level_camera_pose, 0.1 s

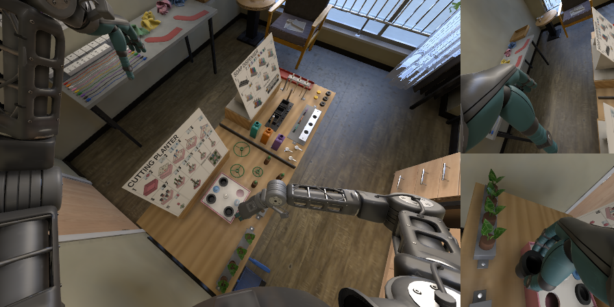R 78 760 39, 0 100 0, -91 0 -42, 44, tips 16 15 124, 24 74 125, 7 74 125, -10 40 60. L -270 293 421, 0 100 0, -1 0 -100, 96, tips 15 12 123, 21 -106 124, 4 -106 125, -13 -107 122. Base. Head -10 66. Camera 894, 0 91 41, 100 0 0
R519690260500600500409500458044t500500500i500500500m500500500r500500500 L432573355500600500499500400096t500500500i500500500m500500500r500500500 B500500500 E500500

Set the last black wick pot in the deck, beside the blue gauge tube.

R522685269500600500404500471029t500518497i499492499m499492498r500500498 E501500
